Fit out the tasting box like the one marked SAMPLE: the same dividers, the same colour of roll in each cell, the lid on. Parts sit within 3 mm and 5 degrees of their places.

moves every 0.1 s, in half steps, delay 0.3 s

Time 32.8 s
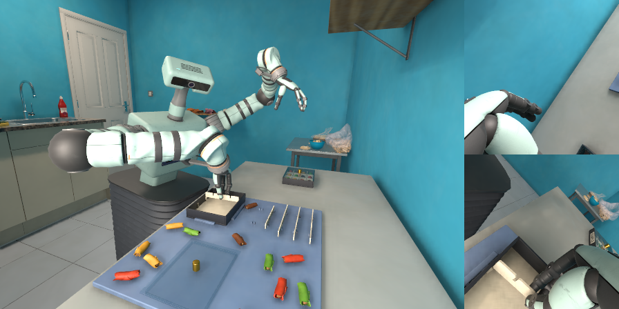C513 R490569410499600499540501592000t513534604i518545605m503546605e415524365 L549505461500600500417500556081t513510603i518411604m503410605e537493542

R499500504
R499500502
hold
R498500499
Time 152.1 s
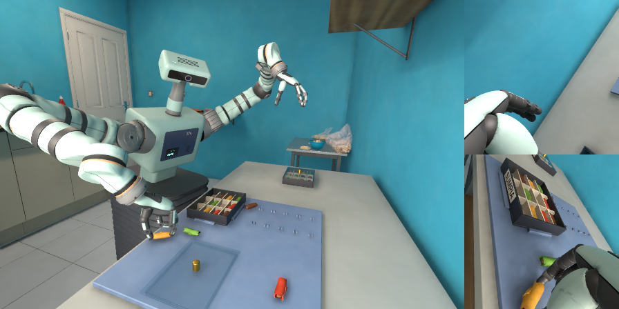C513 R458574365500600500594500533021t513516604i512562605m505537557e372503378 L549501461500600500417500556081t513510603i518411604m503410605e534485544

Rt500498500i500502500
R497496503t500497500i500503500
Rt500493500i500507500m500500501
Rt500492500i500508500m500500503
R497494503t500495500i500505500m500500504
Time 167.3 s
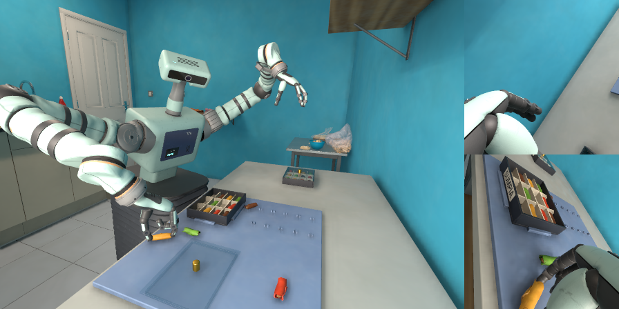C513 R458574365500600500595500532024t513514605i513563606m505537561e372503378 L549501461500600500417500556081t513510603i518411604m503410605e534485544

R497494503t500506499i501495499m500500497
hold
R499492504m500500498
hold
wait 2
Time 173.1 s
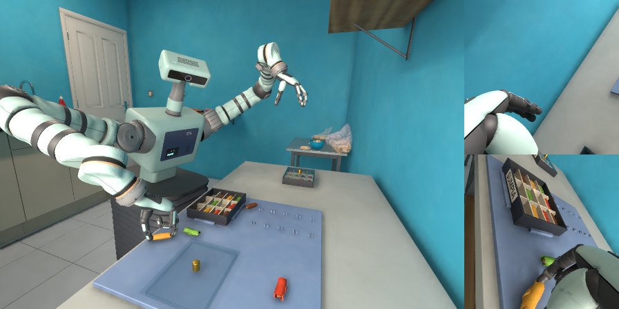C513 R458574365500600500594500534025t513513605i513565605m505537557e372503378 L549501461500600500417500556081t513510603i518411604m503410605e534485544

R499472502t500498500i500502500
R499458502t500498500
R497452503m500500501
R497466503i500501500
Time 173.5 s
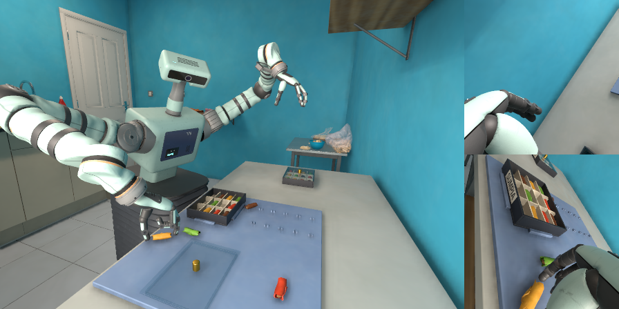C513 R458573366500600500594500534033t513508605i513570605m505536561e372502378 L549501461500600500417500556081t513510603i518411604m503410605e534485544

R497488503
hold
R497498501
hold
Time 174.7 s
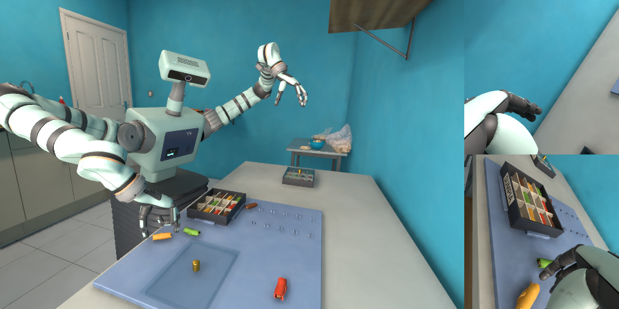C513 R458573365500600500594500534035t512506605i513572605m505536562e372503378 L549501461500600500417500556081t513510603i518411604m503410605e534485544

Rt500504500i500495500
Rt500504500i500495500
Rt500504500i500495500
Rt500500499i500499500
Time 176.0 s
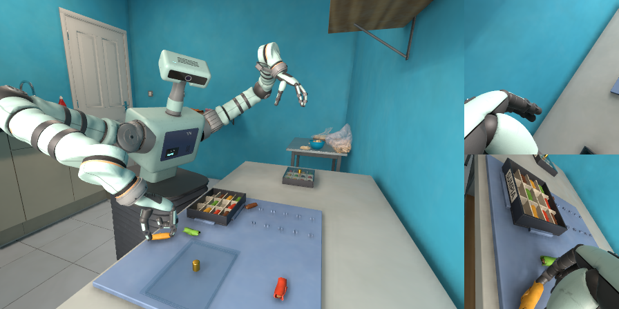C513 R457574365499600500594501534023t513514604i513562605m505536558e372503378 L549501461500600500417500556081t513510603i518411604m503410605e534485544

R497498503
R497500503t500503500i500497500
Rt500501500i500499500
R497498501t500499500i500501500
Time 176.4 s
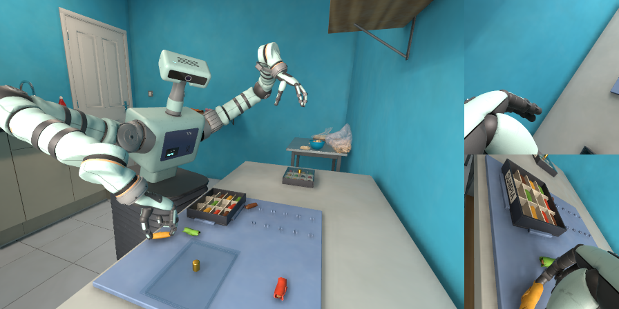C513 R458574366500600500594500534022t513514604i513561605m505536557e372503378 L549501461500600500417500556081t513510603i518411604m503410605e534485544

R497498501t500498500i500502500
Rt500497500i500502500
Rt500497500i500503500
Rt500494500i500507500m500500501
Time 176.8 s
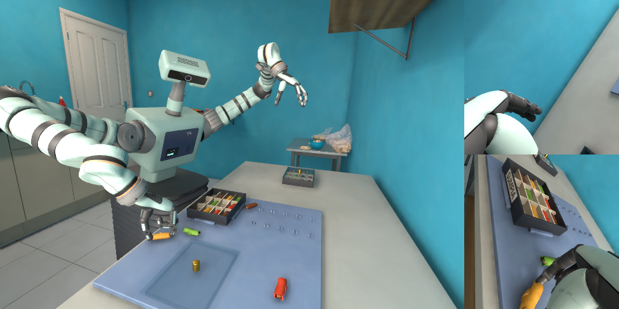C513 R458574365500600500594500534024t513513604i513562605m505536557e372504377 L549501461500600500417500556081t513510603i518411604m503410605e534485544

Rt500496500i500507500m500500503
R497494503m500500504
R497484503i500503500m500500504
R497472503
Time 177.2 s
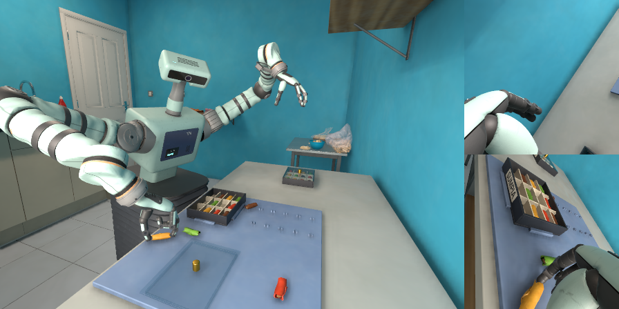C513 R458574365499600500594500534031t513508604i513568605m505536558e372504377 L549501461500600500417500556081t513510603i518411604m503410605e534485544

R497458503t500498500i500502500
R499452504
R499468504
R497488501
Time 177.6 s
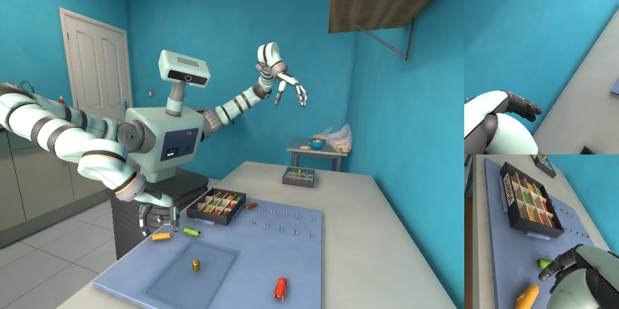C513 R457569365500600500594500534034t513507604i513571605m505536562e372500379 L549501461500600500417500556081t513510603i518411604m503410605e534485544

hold
hold
hold
hold
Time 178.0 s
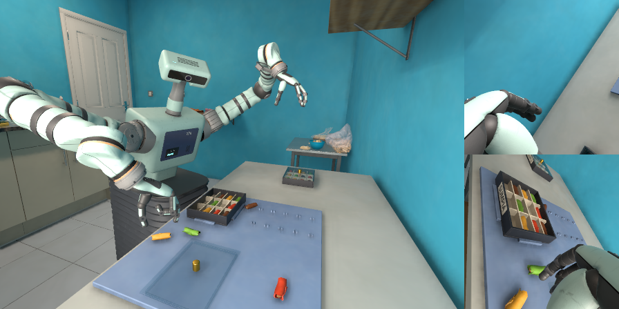C513 R458566365499600500594501534036t512506604i513572605m505536562e372499380 L549501461500600500417500556081t513510603i518411604m503410605e534485544

R495518503
R495538503
R495536503501500498500
R495524503t500504500i500497500
R497512503t500507500i500495500
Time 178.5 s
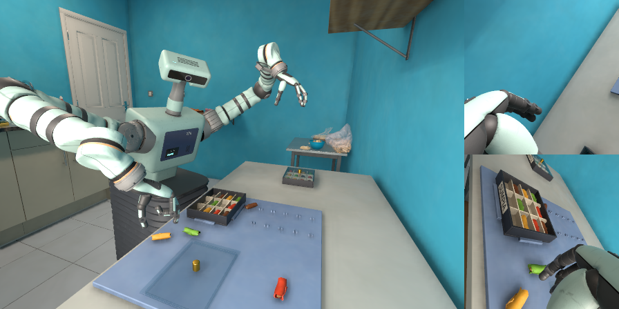C513 R457569365500600500594500534036t512506604i513572605m505536562e372501379 L549501461500600500417500556081t513510603i518411604m503410605e534485544

Ri500495500
Rt500505500i500495500
R499496502t500504500i500495500
Rt500504500i500495500
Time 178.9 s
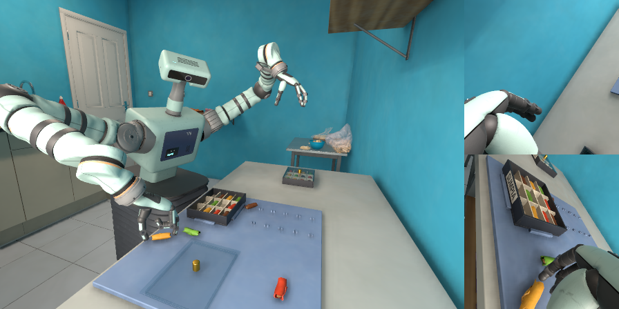C513 R457574365500600500594500534030t513510604i513569605m505536562e372503378 L549501461500600500417500556081t513510603i518411604m503410605e534485544

Rt500500501i500495500
Rt500502500i500497500
Rt500504500i500497500m500500498
Rt500507499i500496499m500500497
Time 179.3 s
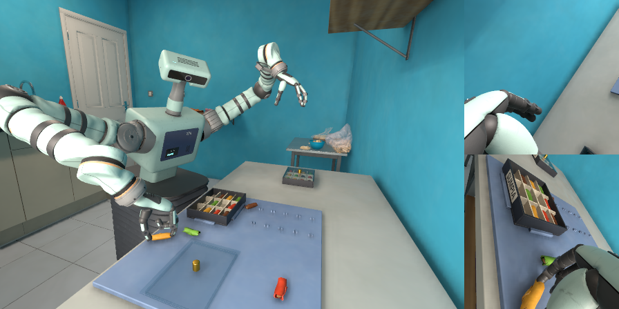C513 R457574365500600500594500534024t513513604i513564605m505536562e372503378 L549501461500600500417500556081t513510603i518411604m503410605e534485544

hold
R497494503i500495499m500500497
hold
R499492504i501495500m500500498
R501494503
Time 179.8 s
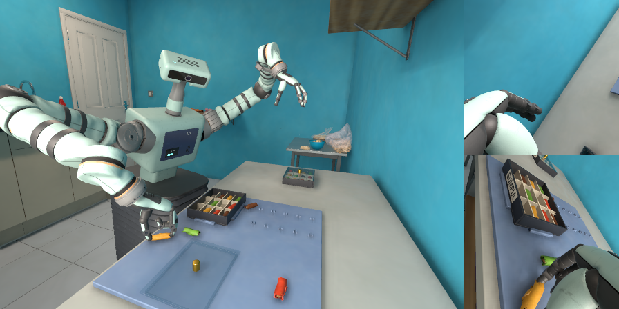C513 R457574365500600500594500534023t512515604i512563605m505536559e372503378 L549501461500600500417500556081t513510603i518411604m503410605e534485544

hold
hold
R497496503
hold
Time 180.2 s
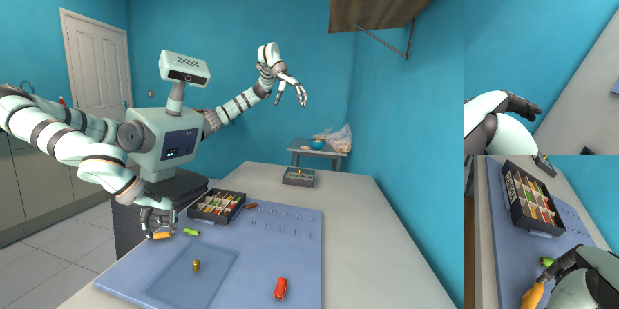C513 R458574365500600500594500534022t512515604i513562605m506536557e372503378 L549501461500600500417500556081t513510603i518411604m503410605e534485544

Rt501505499i500495499
hold
R497500503t500504500i500497500
Rt500501500i500499500
R499500504t499499500i500501500
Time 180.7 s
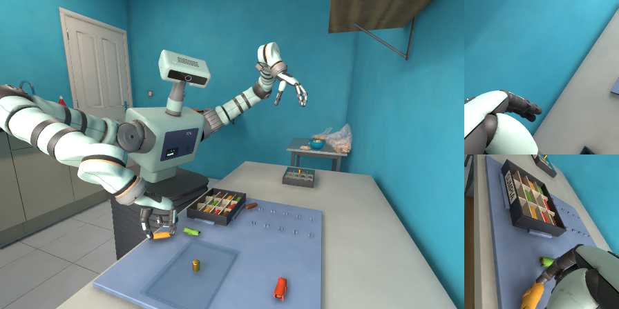C513 R458574365500600500594500534021t513516604i513561605m506536557e372503378 L549501461500600500417500556081t513510603i518411604m503410605e534485544

Rt500498500i501502500
Rt500497500
R497496501t500497500i500503500
Rt500494500i500506500m500500501
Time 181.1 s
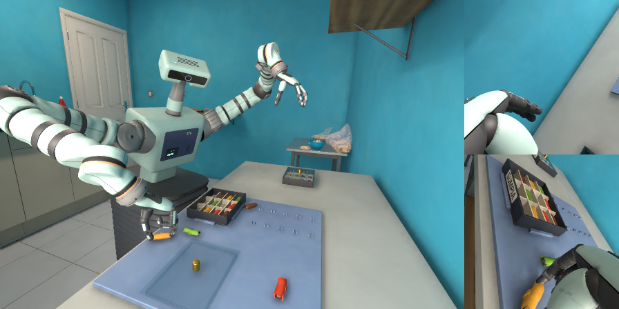C513 R458574366500600500594500534022t512515604i513563605m506536557e372504378 L549501461500600500417500556081t513510603i518411604m503410605e534485544

Ri499507500m500500503
R497494503m500500504
R497484503m500500504
R497472503t500498500i500502500
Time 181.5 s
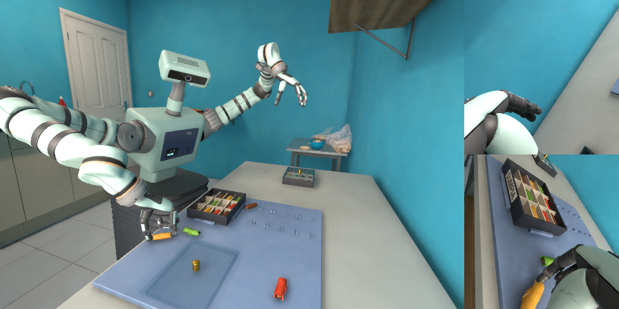C513 R458574366500600500594500534030t512510604i513568606m506536558e372504378 L549501461500600500417500556081t513510603i518411604m503410605e534485544

R497458503t500498500
R497452503
R497468501
hold
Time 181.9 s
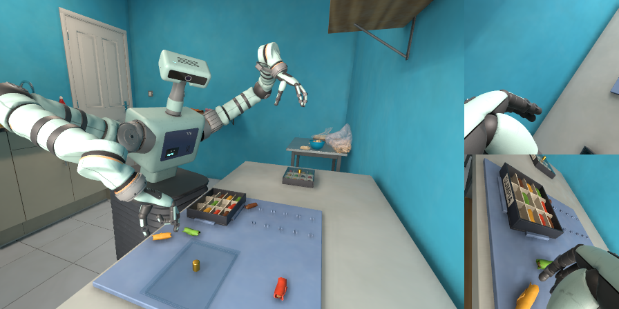C513 R458569366500600500594500534034t512507604i513572606m505536562e372500379 L549501461500600500417500556081t513510603i518411604m503410605e534485544

hold
hold
Rm500500501
hold
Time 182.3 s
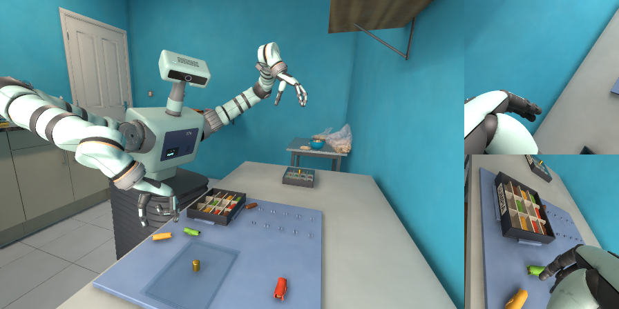C513 R458566365500600500594500534035t512507604i513572606m505536562e372499380 L549501461500600500417500556081t513510603i518411604m503410605e534485544

R497500503
R497518503498498499500
R497536503498496499500
R497536503
R499524502t500504501i500498500
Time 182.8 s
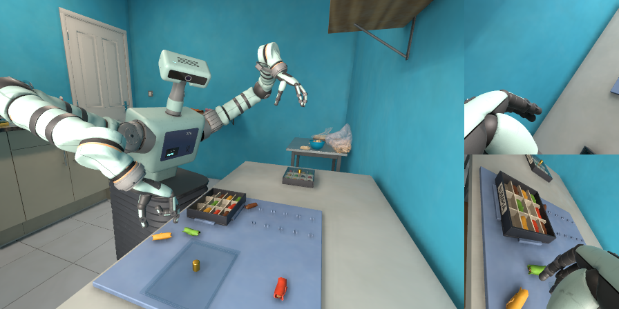C513 R457568366500600500594500534035t512506604i513572606m505536563e372500380 L549501461500600500417500556081t513510603i518411604m503410605e534485544

R499510504t500506501i500496500
R497502503i500496500
Rt500503500i500496500
Rt500502500i500495500
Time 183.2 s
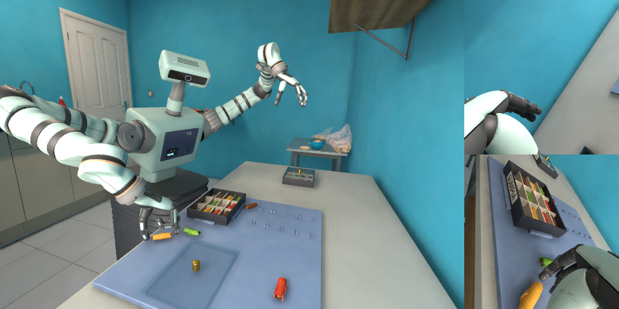C513 R458574365500600500593500535032t512509605i513570606m505536563e372504378 L549501461500600500417500556081t513510603i518411604m503410605e534485544

Rt500503500i500495500
Rt500503500i500495500
Rt500501500i500497500
Rt500504499i500496499m500500499
Rt501505499i501495499m500500497
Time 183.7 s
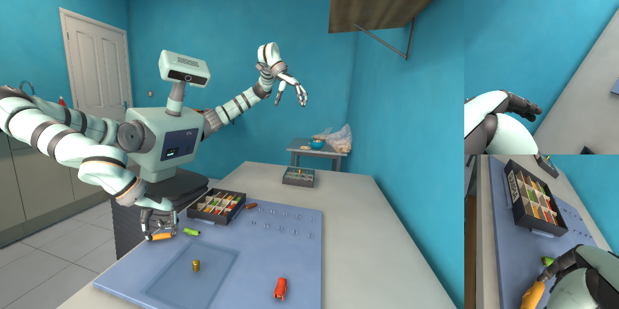C513 R457574366500600500593500536024t512513605i513564606m505536563e372504378 L549501461500600500417500556081t513510603i518411604m503410605e534485544

Rt501506499i501494499
R497494501m500500497
R497492503t500505499m500500497
R499492504
Rm500500498
hold
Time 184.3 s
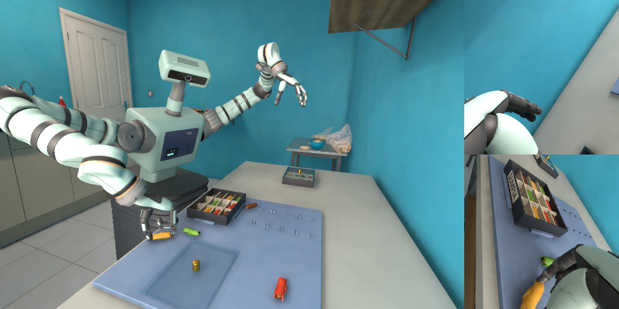C513 R457574365500600500593500536022t513514604i513562605m506536559e372503378 L549501461500600500417500556081t513510603i518411604m503410605e534485544

hold
R497498503
R497500503t500503500i500497500
R497500501t500501500i500499500
R497500501t500499500i500501500
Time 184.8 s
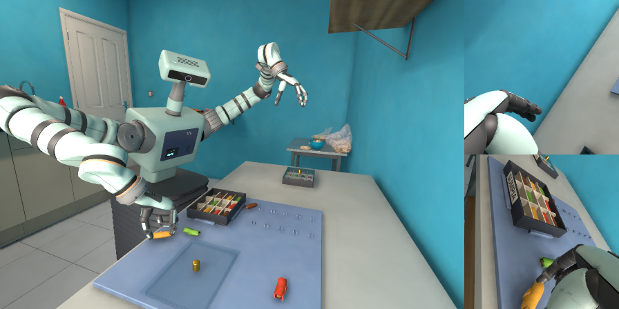C513 R458574366500600500593500536021t513515604i513562605m506536557e372503378 L549501461500600500417500556081t513510603i518411604m503410605e534485544

Rt500498500i500502500
Rt500498500i500502500
Rt500497500i500503500
Rt500494500i500507500m500500501
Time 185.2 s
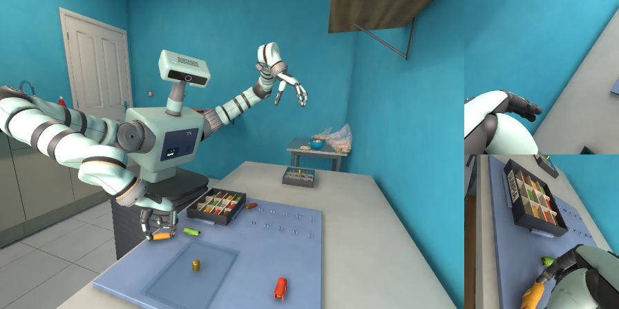C513 R458574365500600500593500536023t513514604i513563605m506536557e372504377 L549501461500600500417500556081t513510603i518411604m503410605e534485544

Ri500507500m500500503
R499494504m500500504
R499484504m500500504
R497472503t500499500i500502500
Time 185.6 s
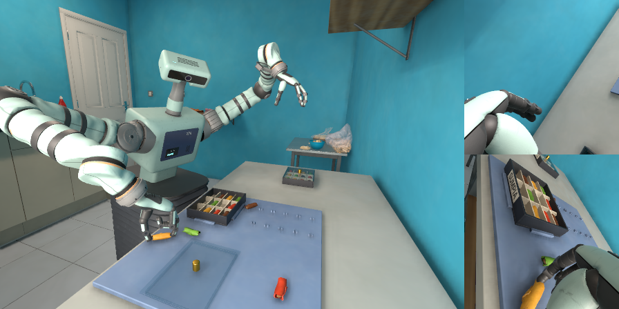C513 R458574365500600500593500536031t512509604i513569605m506536558e372504377 L549501461500600500417500556081t513510603i518411604m503410605e534485544

R497458503t500498500
R497452501
R497468501
hold
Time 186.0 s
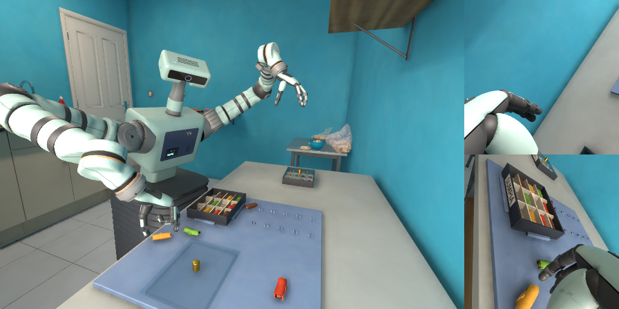C513 R458569366501600500593500535034t512507604i513572605m506536562e372501379 L549501461500600500417500556081t513510603i518411604m503410605e534485544

R497498501502500501500
hold
hold
hold
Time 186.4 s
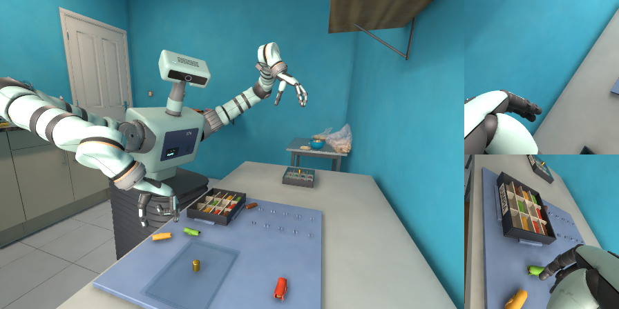C513 R458566365500600500593500536035t512506604i513572605m506536562e372499380 L549501461500600500417500556081t513510603i518411604m503410605e534485544

R497518503
R497536503
R495536503
R497524503t500504500i500497500
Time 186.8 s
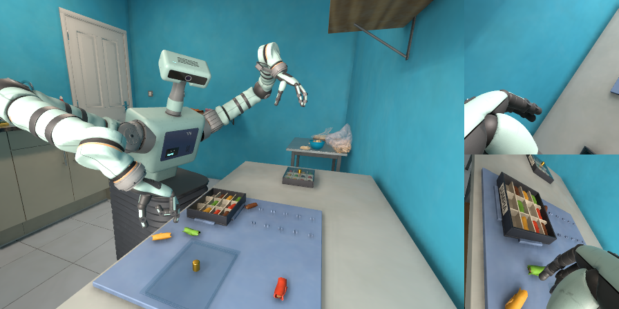C513 R458568366500600500593500536035t512506604i513572605m506536562e372500379 L549501461500600500417500556081t513510603i518411604m503410605e534485544

R497512503t500506500i500495500
Ri500495500
Rt500505500i500495500
Rt500504500i500495500
